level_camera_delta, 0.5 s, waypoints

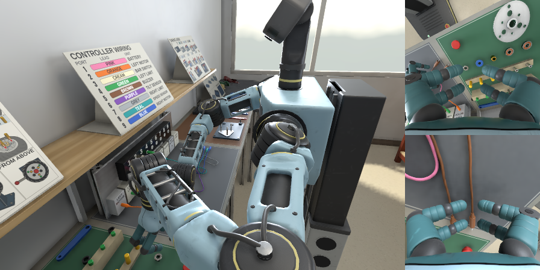R -74 647 585, 1 100 -3, 99 -1 16, 15, tips 19 -16 108, 19 15 108, -19 16 107, -19 -16 108. L -121 489 389, 0 100 0, -64 0 -77, 26, tips 19 21 109, 19 -21 109, -19 -21 109, -19 21 109. Base. Camera 660, -2 44 90, 100 4 0

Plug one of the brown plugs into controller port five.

R500519500497500500501t500500502i500501502m500501502r500499502 L500500500500500500501t500500500i500500499m500500500r500500500 B500500500
